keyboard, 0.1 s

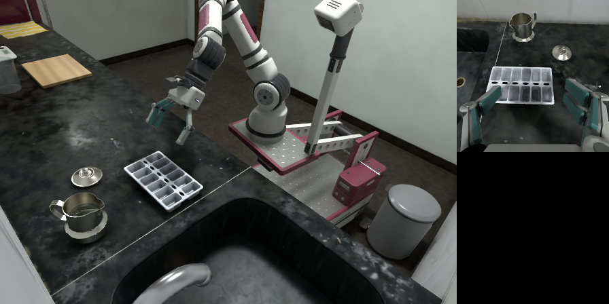R -138 520 708, -45 76 -47, -73 0 69, 109. Camera 659, 4 63 77, 100 -7 0

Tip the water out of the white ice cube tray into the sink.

> a6 f14 w1 e1 x15
